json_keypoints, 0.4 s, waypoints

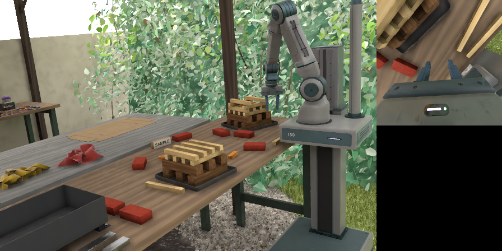R -95 -288 137, 1 0 -100, -56 83 0, 44. Base. Camera 1814 643 585, -76 -61 -24, -61 79 -9
{"arm": {"points": [-96.4, -288.7, 256.8, -77.2, -314.8, 136.9, -113.2, -262.0, 136.7]}, "base": [0.0, 0.0, 0.000]}

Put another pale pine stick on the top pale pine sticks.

{"arm": {"points": [-199.5, -228.7, 239.2, -193.6, -260.4, 119.3, -203.5, -197.3, 119.2]}}
